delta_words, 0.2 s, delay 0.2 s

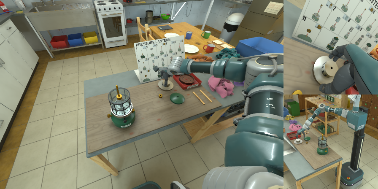R 154 520 598, 0 100 4, -7 -4 100, 71, tips 15 4 124, 24 90 125, 6 90 125, -10 40 66, -22 39 60. Base. Head -20 48. Camera 622, 0 74 67, 100 0 0

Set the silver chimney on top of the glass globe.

R right 29 down 21 away 41 tipnear 2 ccw 1 open 1t500500500i500500500r500500500l500501500 B500500500
